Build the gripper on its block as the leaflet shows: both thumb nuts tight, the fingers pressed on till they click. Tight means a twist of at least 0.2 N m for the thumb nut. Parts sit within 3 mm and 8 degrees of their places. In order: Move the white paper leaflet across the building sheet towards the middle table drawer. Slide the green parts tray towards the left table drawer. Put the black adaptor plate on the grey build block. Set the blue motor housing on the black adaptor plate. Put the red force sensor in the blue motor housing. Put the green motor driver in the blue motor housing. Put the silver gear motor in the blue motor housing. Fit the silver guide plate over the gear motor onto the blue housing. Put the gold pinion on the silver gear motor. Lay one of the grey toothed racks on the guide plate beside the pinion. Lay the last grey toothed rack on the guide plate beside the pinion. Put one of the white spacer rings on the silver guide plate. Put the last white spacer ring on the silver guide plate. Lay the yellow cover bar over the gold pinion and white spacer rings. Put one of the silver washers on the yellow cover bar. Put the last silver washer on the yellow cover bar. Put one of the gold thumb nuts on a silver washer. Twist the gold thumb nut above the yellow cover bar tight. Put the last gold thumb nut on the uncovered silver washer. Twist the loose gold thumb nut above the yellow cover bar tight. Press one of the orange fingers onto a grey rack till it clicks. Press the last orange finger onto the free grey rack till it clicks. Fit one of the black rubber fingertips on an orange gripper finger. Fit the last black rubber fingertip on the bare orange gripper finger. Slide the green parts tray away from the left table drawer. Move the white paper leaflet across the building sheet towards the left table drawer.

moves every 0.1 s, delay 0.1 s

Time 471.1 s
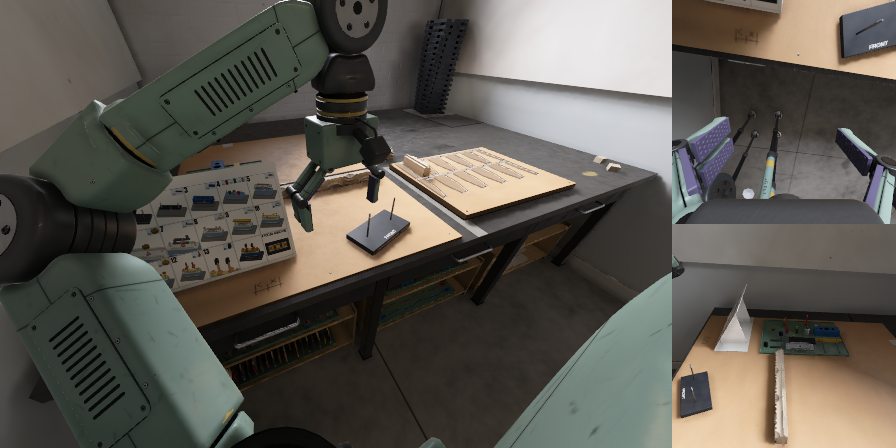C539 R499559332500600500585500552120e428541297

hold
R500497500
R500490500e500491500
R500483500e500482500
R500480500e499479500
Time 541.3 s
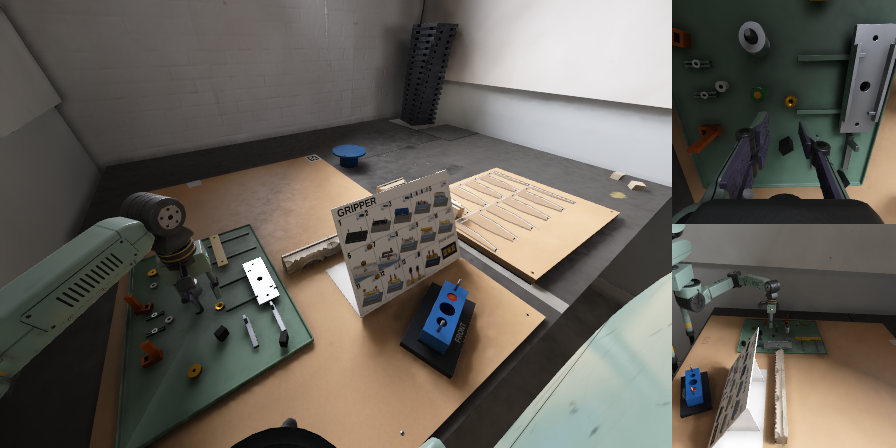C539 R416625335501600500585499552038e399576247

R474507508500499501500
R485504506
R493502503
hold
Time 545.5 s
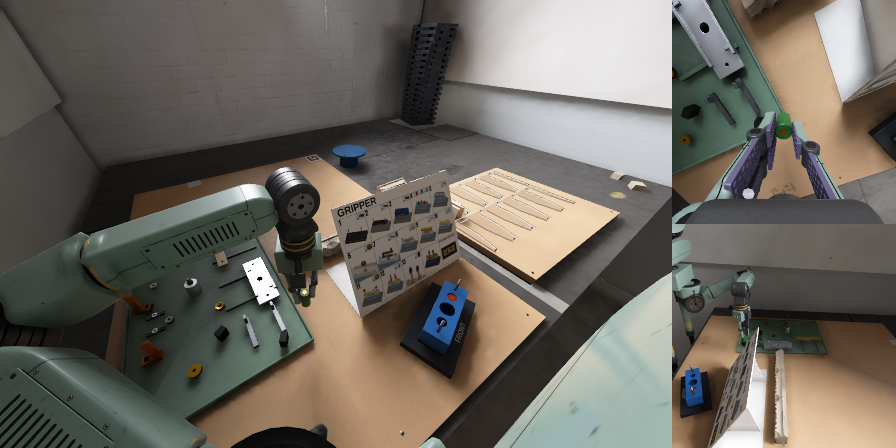C539 R483611330499600501600501508020e408562281

R562492494500511499500
R563492493500511499500
R563492494500511499500
R562491494500511499500
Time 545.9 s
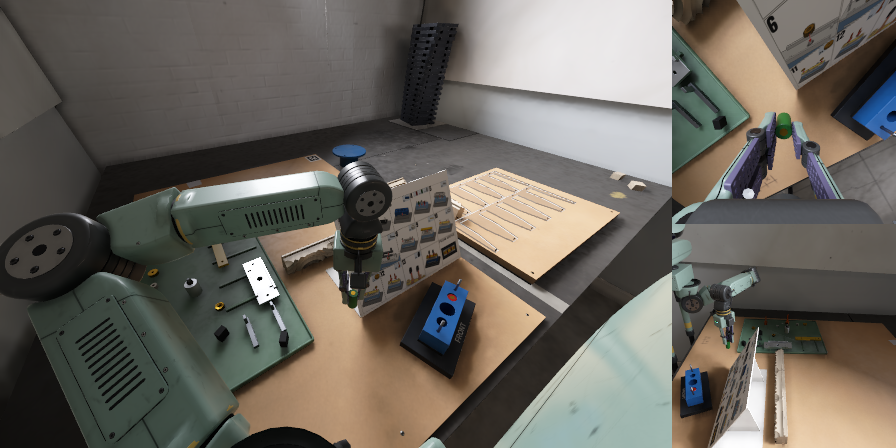C539 R510608327499600500600501492020e424555302

R560489494500511499500e552500541
R558482494500510499500e553502537
R556479495500509499500
R553494494500510499500
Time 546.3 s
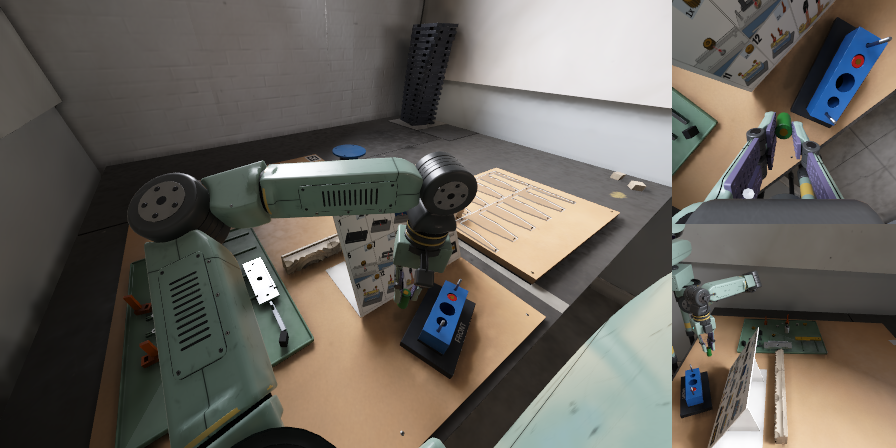C539 R537602324499600500597501476020e447552320

R550515494500509499500
R533529497501506499500
R516533499
R506527500500501499500
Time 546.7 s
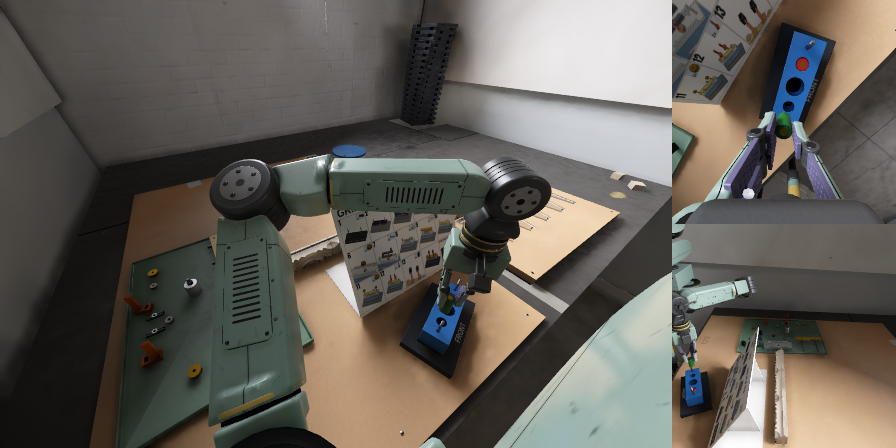C539 R557606322499600500593501464020e467552328

R501517500
R500508500
hold
hold
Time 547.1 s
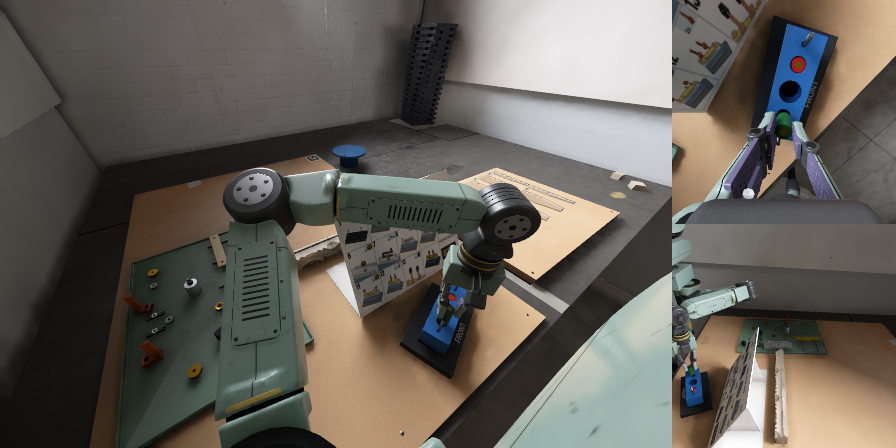C539 R558614322500600500593500463020e468556330

hold
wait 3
R499503500501500500500
R499506500
R500507500501500500500
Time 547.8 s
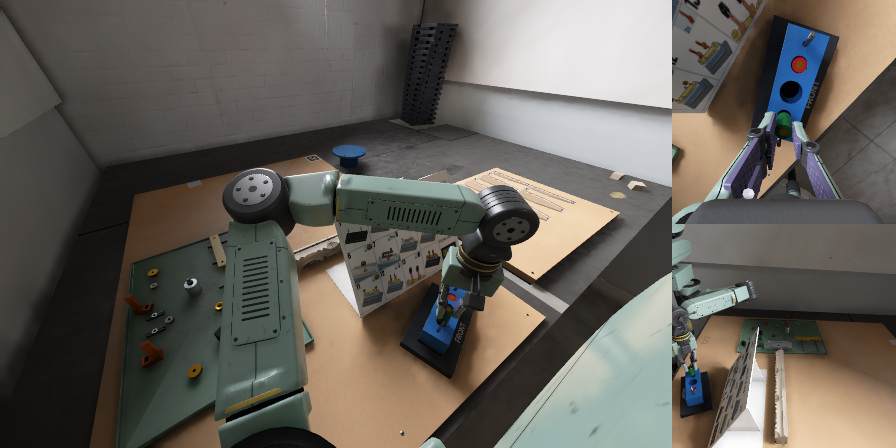C539 R558615322500600501593500463020e468556330

R500505500
R500504500
R500504500
hold
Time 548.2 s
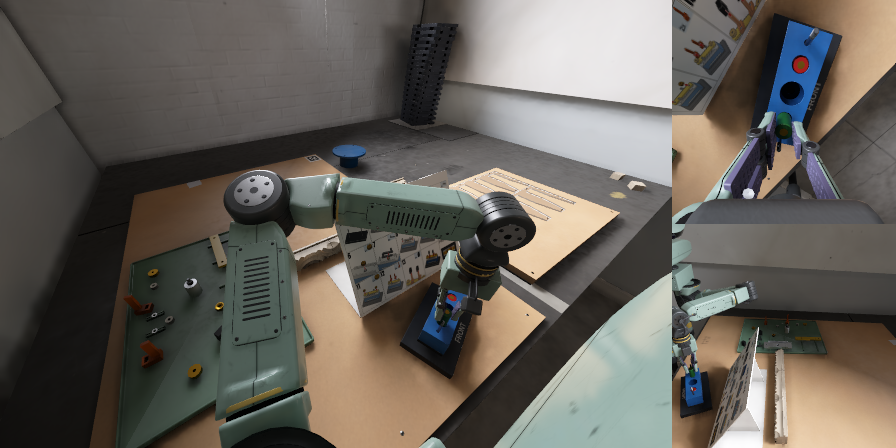C539 R558618322500600502593501463020e468557330

hold
hold
R500506500
R500513500
R500514500
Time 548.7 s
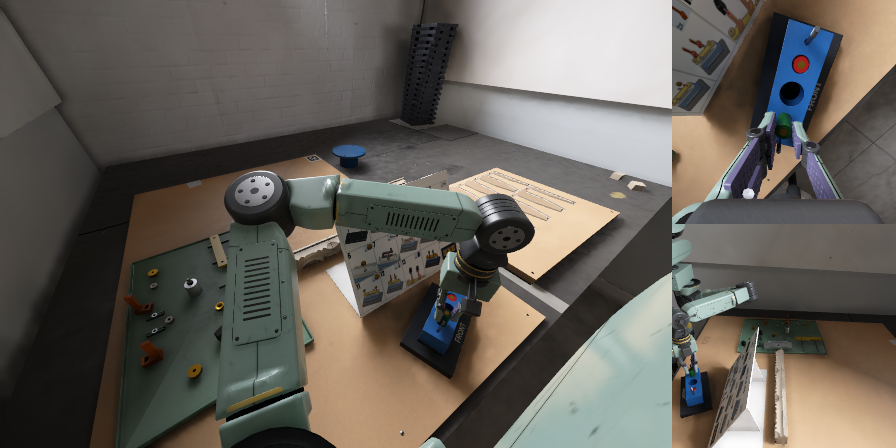C539 R558619322500600502593501463020e468557330

R500512500
R500509500
R500506500
hold
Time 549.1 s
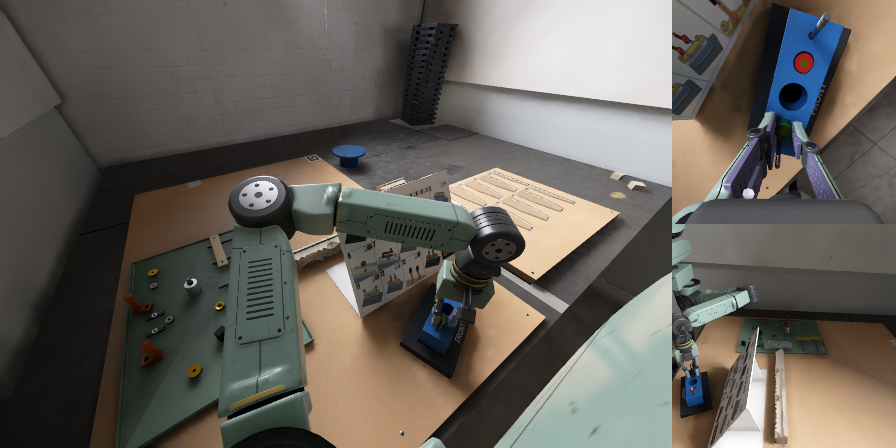C539 R558625322500600502593501463020e468560331

hold
R500500500500500500515
R500500500500500500507
hold
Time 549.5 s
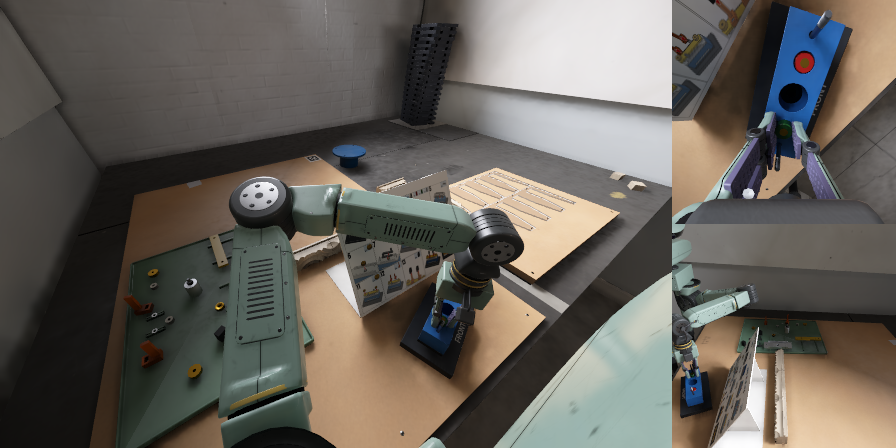C539 R558625322500600502593501463021e468560331

hold
R500499500
R500491500
R500480500
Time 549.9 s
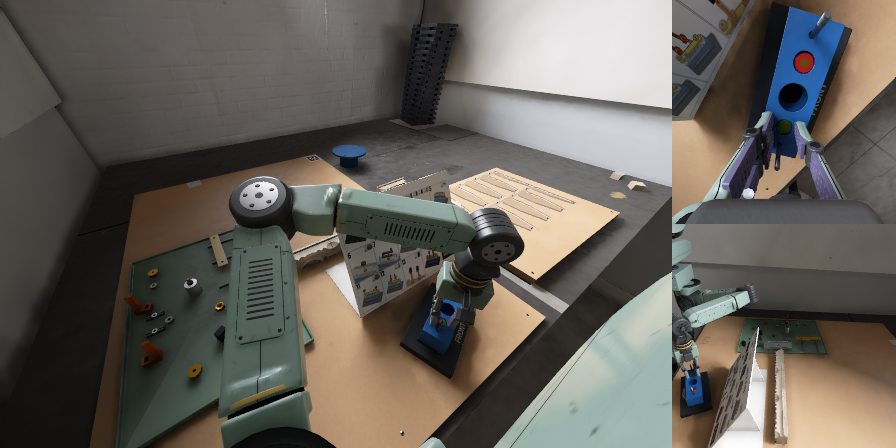C539 R558624322500600501593501463027e468560331

R500470500
R498465500500500500497
R487467503500498500500
R472474506500495500500
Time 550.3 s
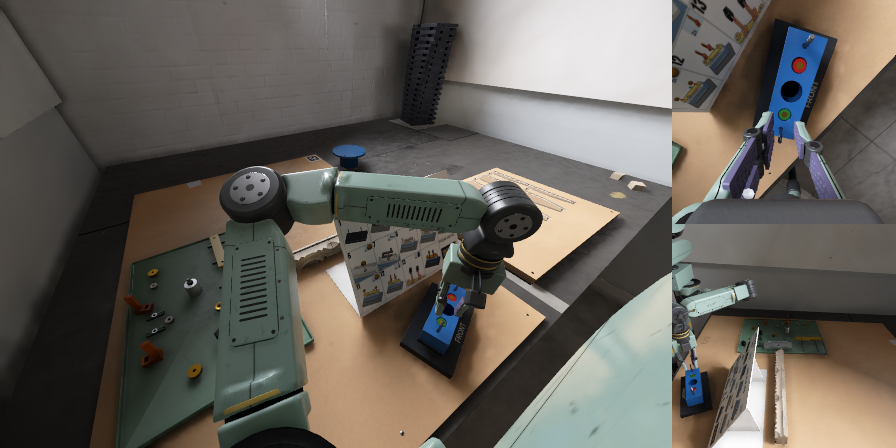C539 R557611322500600502593500463024e467555329

R456486509500493500500
R444497511499491500500
R441502512499490500500
R440502513500490501500
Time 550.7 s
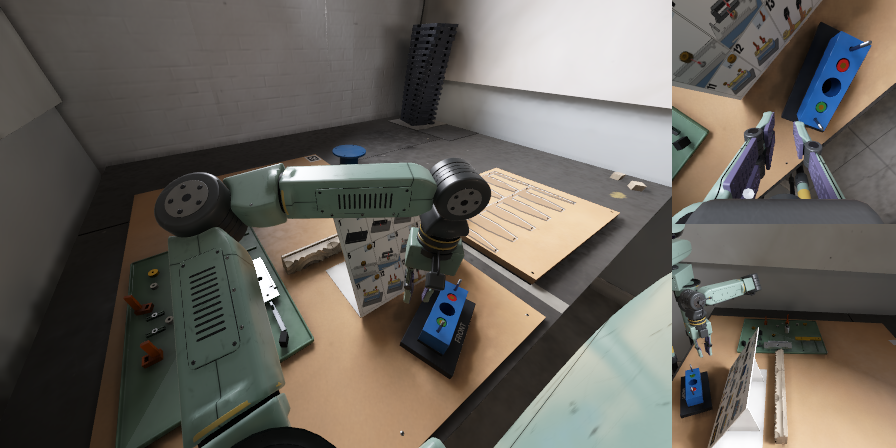C539 R537606326501600501597499475024e450554322

R439503513500490501500
R440503512499490501500
R440504512499490501500
R441504512500490501500
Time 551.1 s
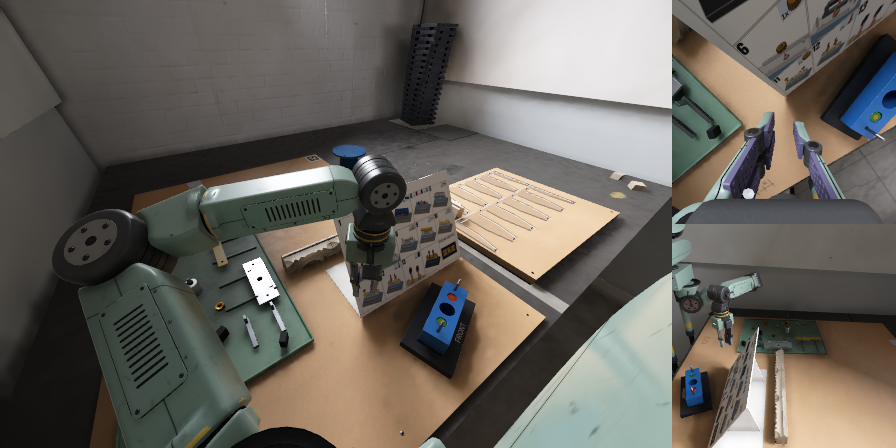C539 R510607332501600501599500490024e427560307

R439505513500489501500e465511457
R440505512500490501500e472499454
R440506512500490501500e478493454
R441506513500490501500e482500461
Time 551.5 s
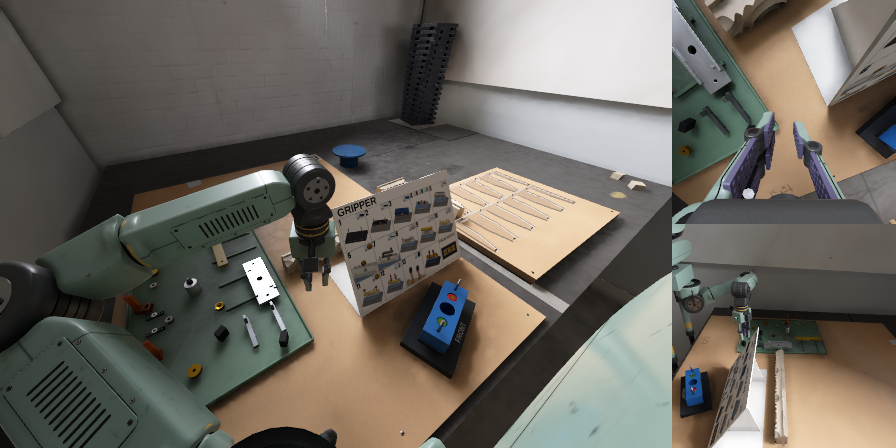C539 R483609337500600501600500505024e411563288

R440507513500490500500e484508465
R440507512500490500500
R440508512500490501500
R441508513500490501500
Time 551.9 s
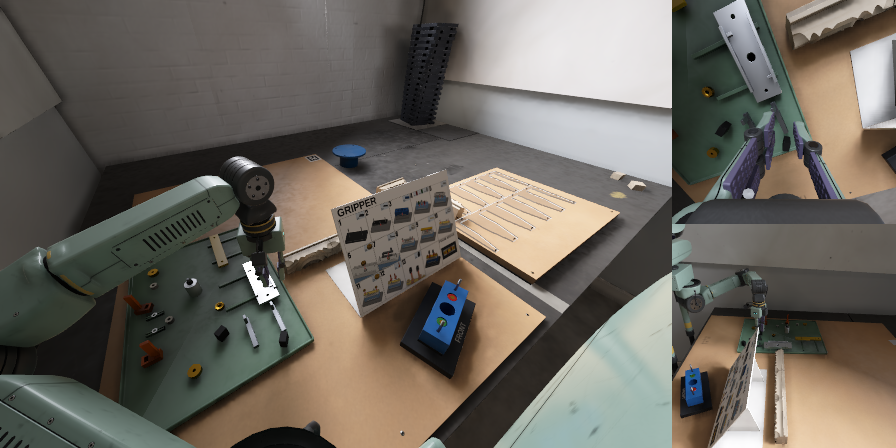C539 R457612342501600500598499521024e404566271

R442509512500490501500
R442509512500490501500
R441510512500490501500
R440511513500490501500
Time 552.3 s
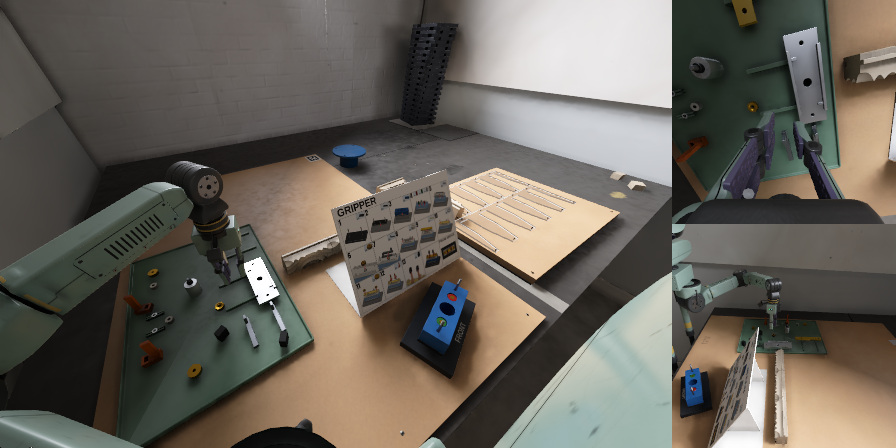C539 R430616347501600500593499535024e401570264

R443511512500491501500
R445510512501491501500
R452509511501492501500
R463508509500494501500
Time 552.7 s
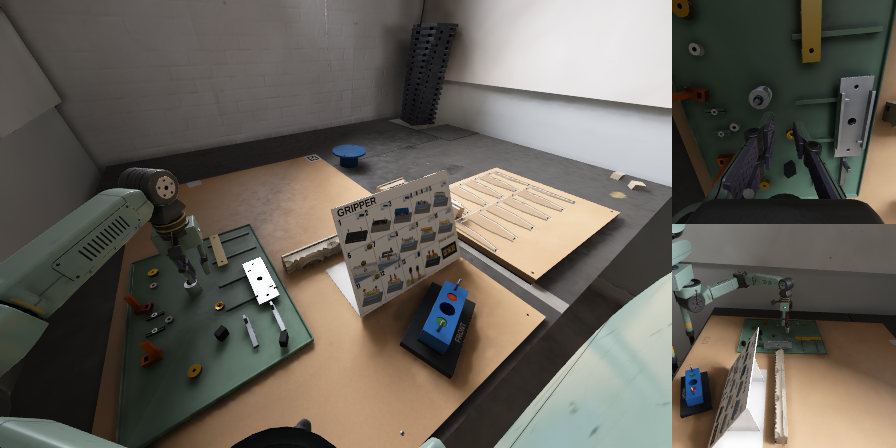C539 R405620352501600500588499548024e401573262

R475506507500496501500
R485503505501497501500
R494501503
hold
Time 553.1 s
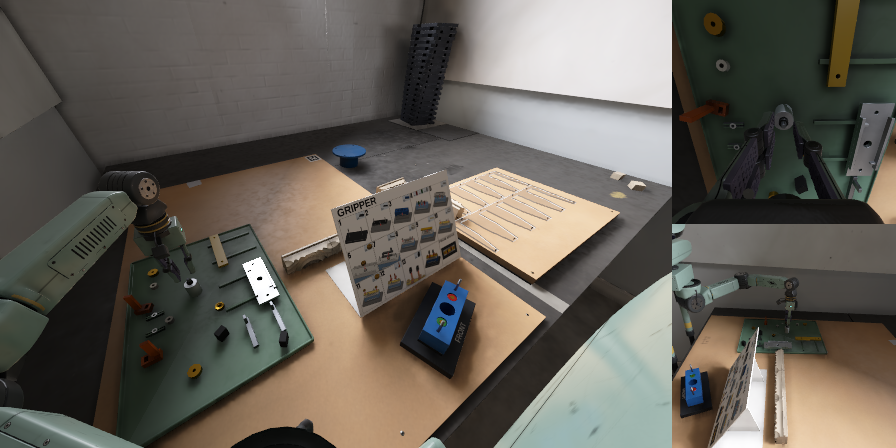C539 R395623354501600500584499554024e401574265

hold
hold
hold
R500506501
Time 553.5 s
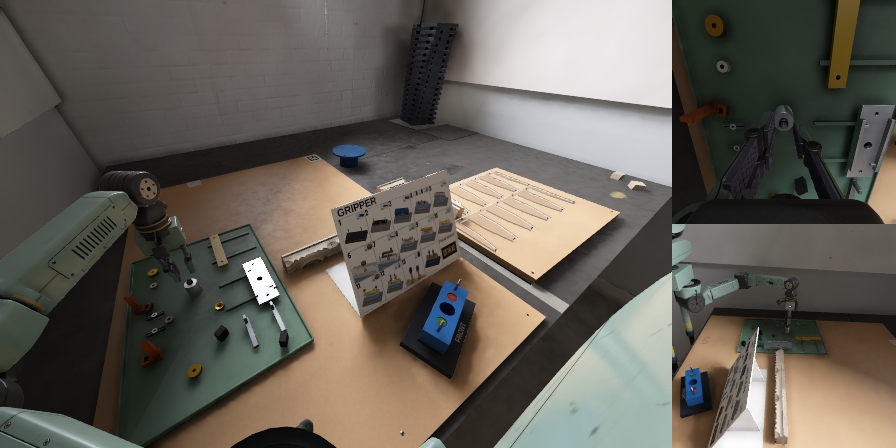C539 R395623354500600500585500553024e401574265

R501512501
R501513500
R500511500
R500507500
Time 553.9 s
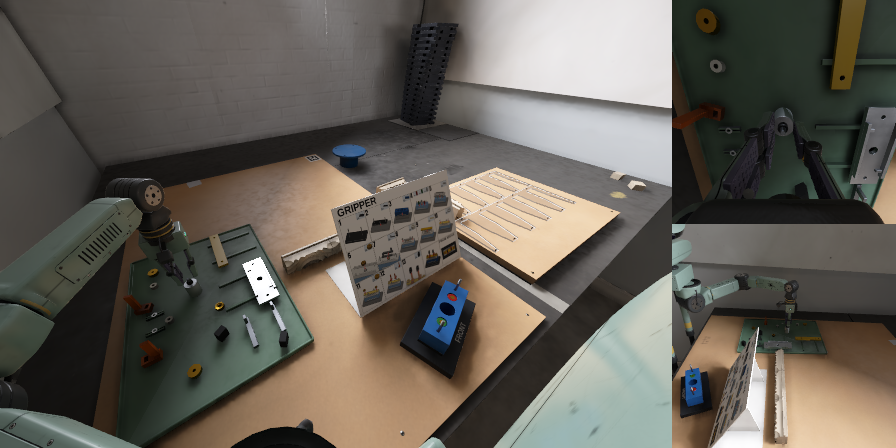C539 R395627354500600500585500553024e401576265

R500505500
hold
hold
R500500500499500500476
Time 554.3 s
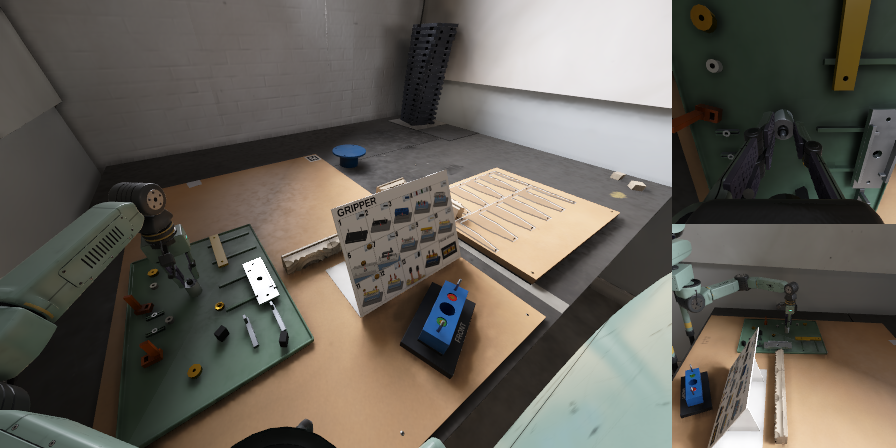C539 R395629354500600500585500553024e400577264

hold
hold
hold
hold
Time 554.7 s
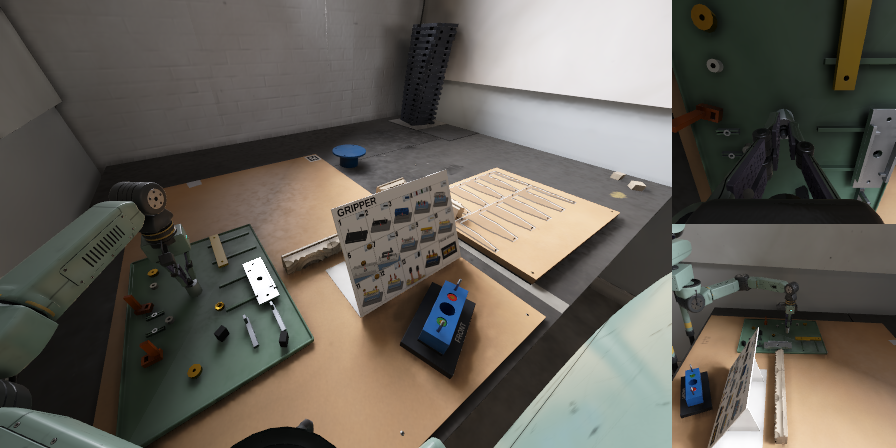C539 R395629354500600499585500553008e400577265

hold
hold
hold
hold
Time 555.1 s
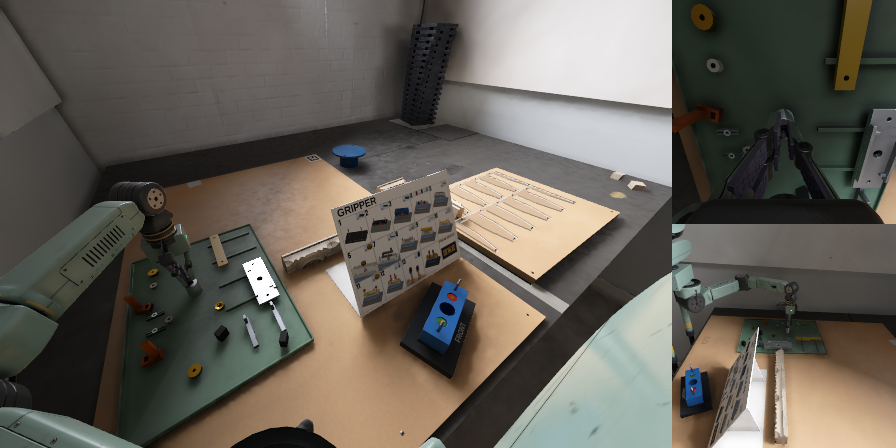C539 R395629354500600499585500553007e401577265

hold
R500491500
R502480501
R510471501
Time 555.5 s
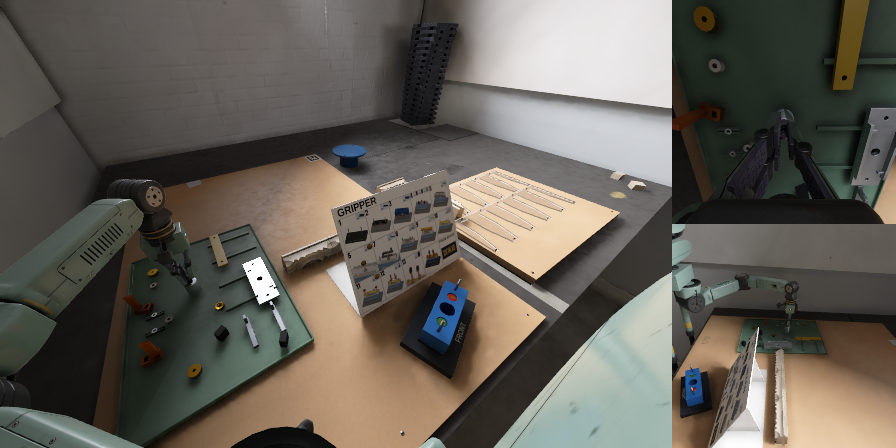C539 R395626354500600499585500553007e401576265

R520467502500499500500
R535468503
R549472504500499500500
R556474504e508473508
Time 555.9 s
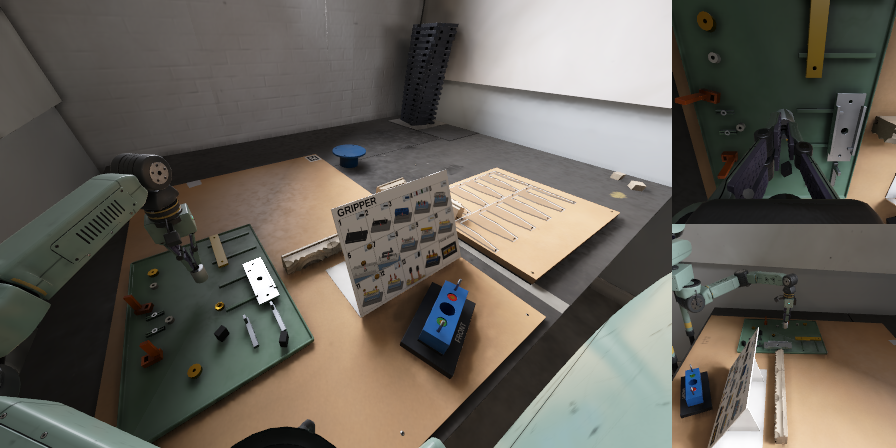C539 R407613356500600500584500554007e402569266

R555475503e510470509
R555475502500499500500e510477512
R556475501e511481515
R556474500500499499500e512482517
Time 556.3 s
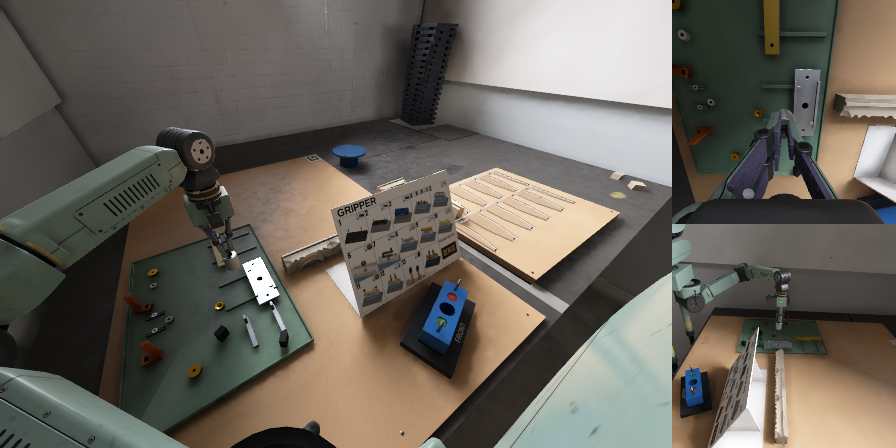C539 R432602357499600500583501555007e406558271

R556474499e513484519
R555475499499499499500e514487522
R555475498e516486522
R554474496500499500500
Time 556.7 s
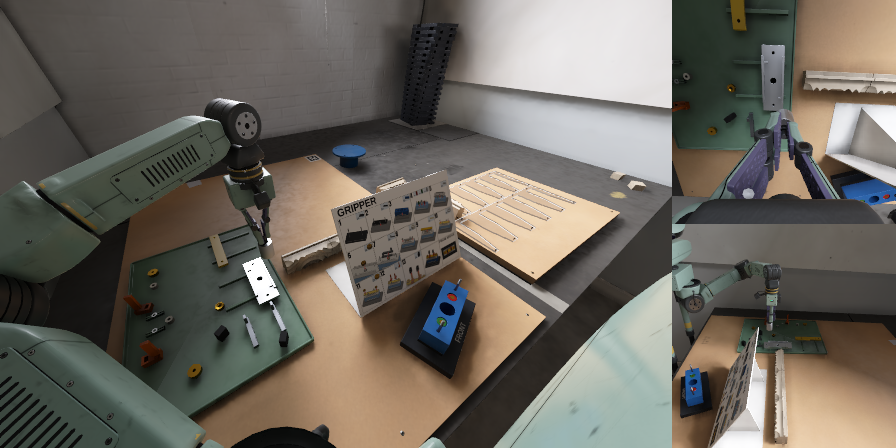C539 R456591356500600500582501557007e412551279

R556473495
R555472494500499499500
R554473493500499499500e524483522
R555477492e524492527
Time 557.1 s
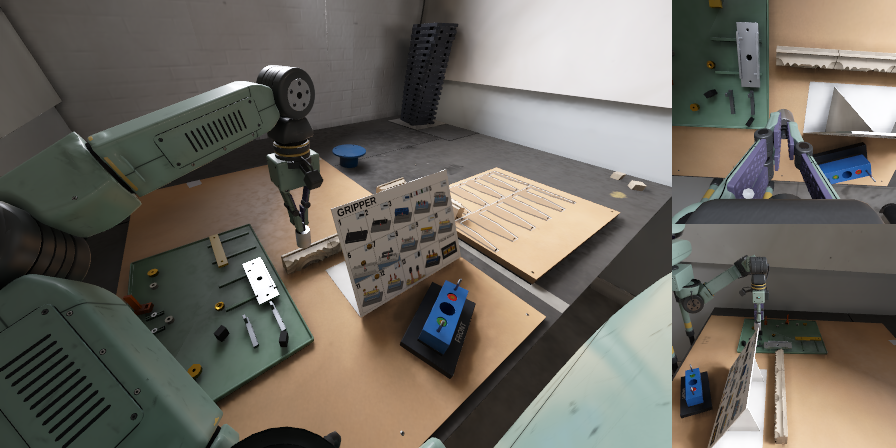C539 R480579354500600500582500558007e421542288

R556486491500499500500e524500531
R555504490e523502528
R553520489e520509528
R552527487500499499500e521515531
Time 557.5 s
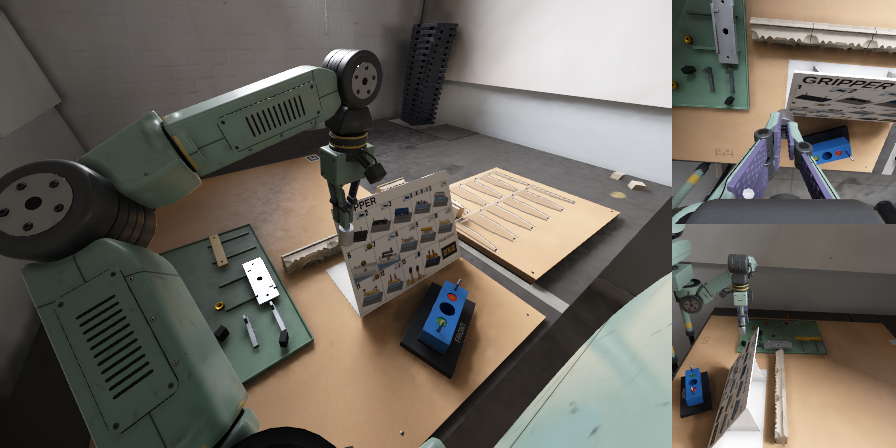C539 R505577350499600500581501559007e432540301

R551529487e523511527
R552529486500499499500e528505524
R551527485e531515529
R551527484500499499500e534518530
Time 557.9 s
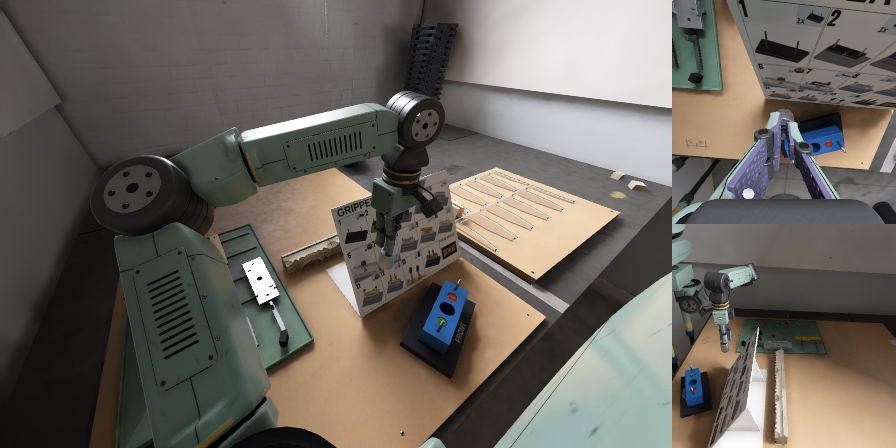C539 R528589344499600500580501560007e443544313

R551529484
R549527483
R546524482500499499500e538512519
R541522485e536520519
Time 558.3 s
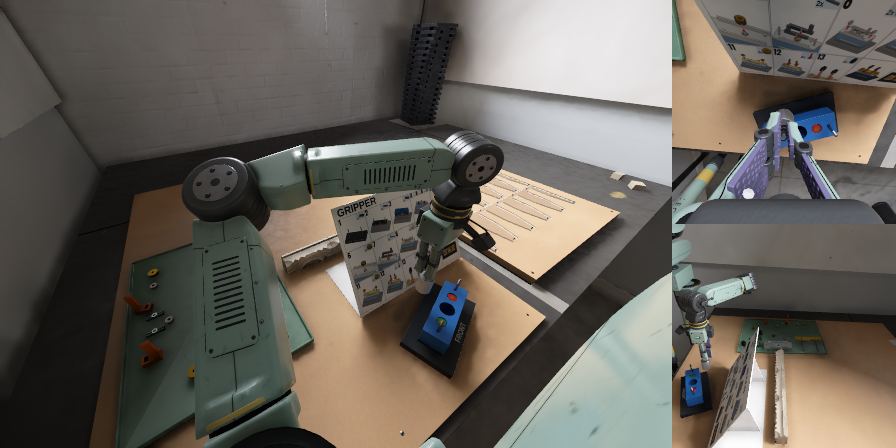C539 R550602336499600500579501561007e459549324

R531518489e529515513
R521514491e519509508
R512509495
hold
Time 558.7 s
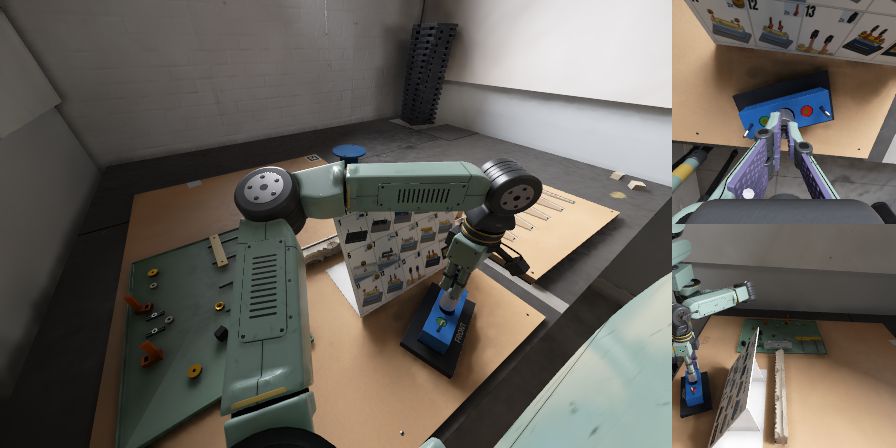C539 R563609332500600500579500561007e472556331

R501501500
hold
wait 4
R500502501500500501500
R500505502
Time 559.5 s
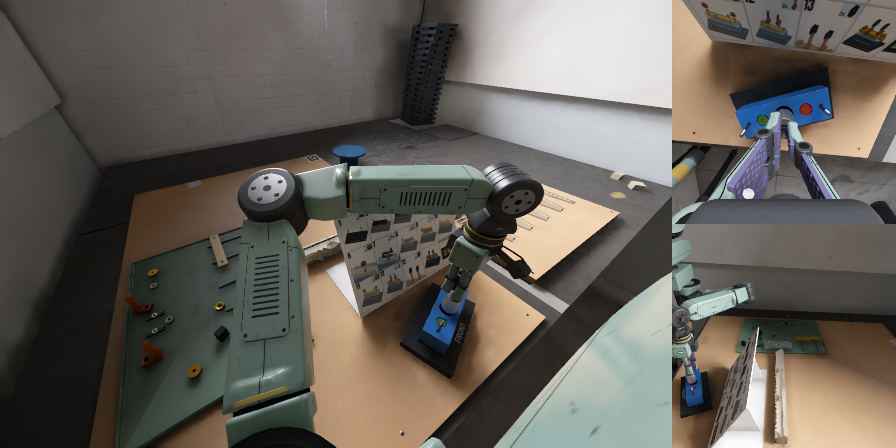C539 R563610331500600500579500561007e473556331

R500506501
R500505500
R500503500
R500503500
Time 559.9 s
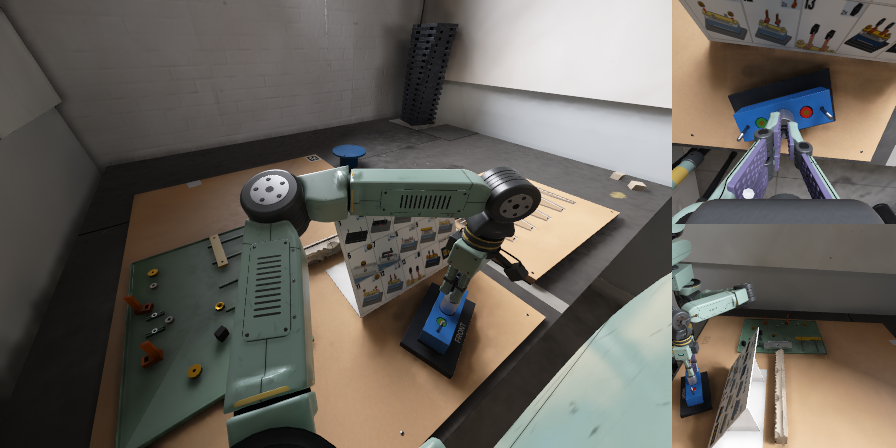C539 R563612332499600500579501561007e474557331

hold
hold
hold
R500508500
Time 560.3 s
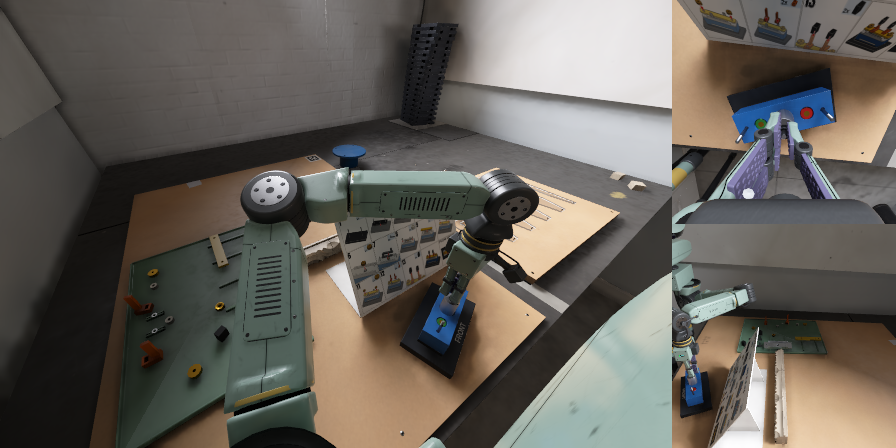C539 R563613332499600500579501561007e473558331

R500517500
R500520500
R500518500
R500512500
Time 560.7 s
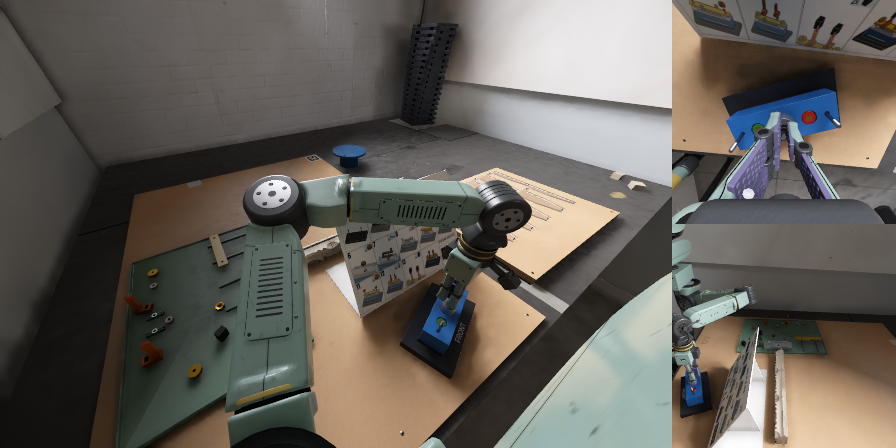C539 R563620332499600500579501561007e473560332

R500507500
hold
hold
hold
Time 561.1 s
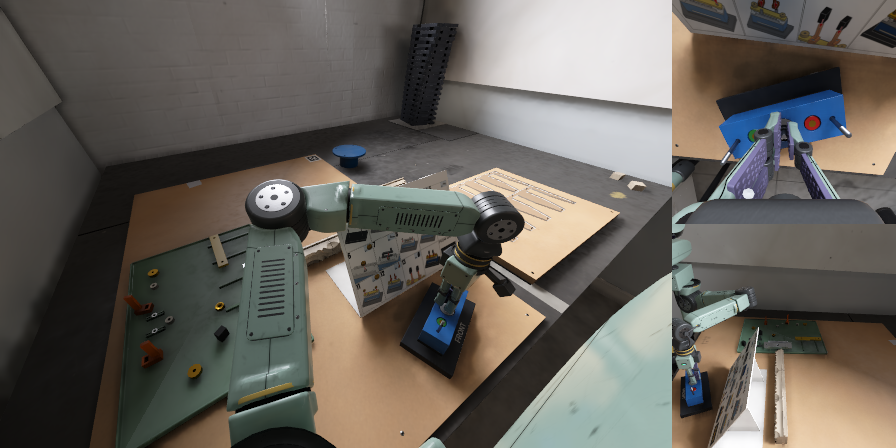C539 R563623332499600500579501561007e473562333

R500500500500500500515
R500500500500500500508
hold
hold
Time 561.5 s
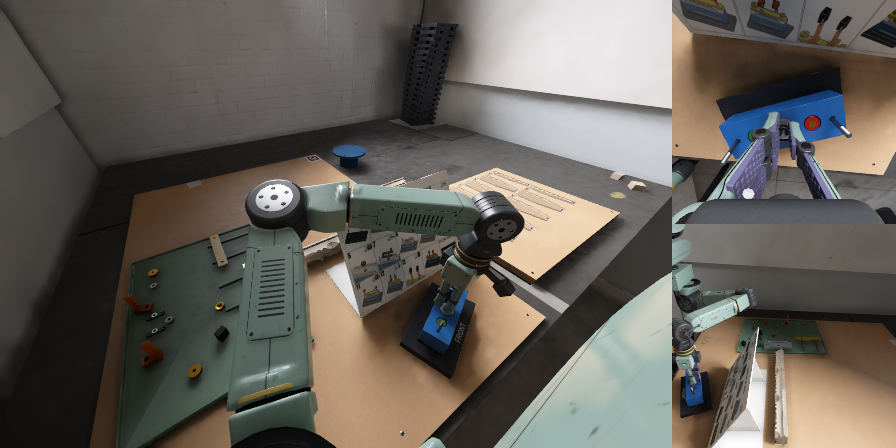C539 R563623332499600500579501561015e473562333

R500495500
R500485500
R499475500
R498466501
